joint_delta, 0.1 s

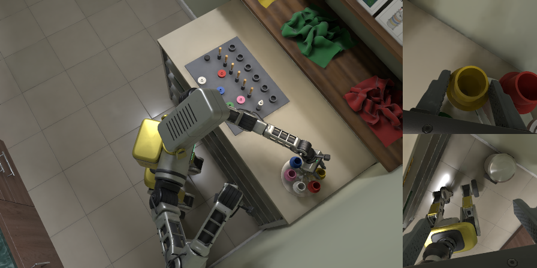R joints 141 49 -90 110 137 -112 71, 280 -189 473, 0 0 -100, 0 -100 0, 110. L joints 58 6 -32 39 -144 46 -9, 730 129 93, 66 -25 -71, -35 -94 0, 51. Torso joints 464. Base. Camera 217 -345 1666, -7 32 -95, 97 24 1

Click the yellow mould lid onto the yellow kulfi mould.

L500501500504499503503500 B500500500
